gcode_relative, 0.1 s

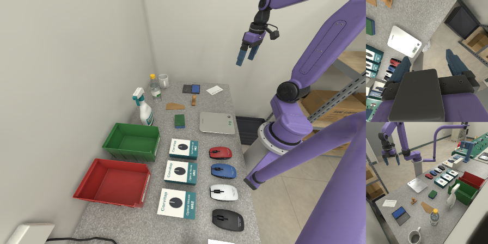R 348 -168 346, 0 0 -100, 0 -100 0, 94. Camera 39 493 640, 49 -39 -78, -62 -78 0

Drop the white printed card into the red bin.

G91 G1 X0.1 Y0.1 Z0.0
